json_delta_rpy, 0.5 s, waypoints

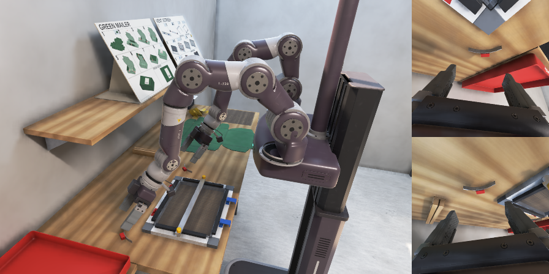R 431 -64 77, 46 39 -80, -70 72 -5, 93. L 498 362 73, 47 42 -78, -55 83 11, 93. Base. Camera 110 945 681, 21 -87 -44, -97 -26 4

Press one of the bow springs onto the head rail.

{"right": {"position": {"x": 1.5, "y": 0.9, "z": 2.4}, "rotation": {"roll": -17.5, "pitch": 10.9, "yaw": -4.2}}, "left": {"position": {"x": 14.3, "y": -13.2, "z": 4.3}, "rotation": {"roll": 2.4, "pitch": 16.8, "yaw": -32.0}}}
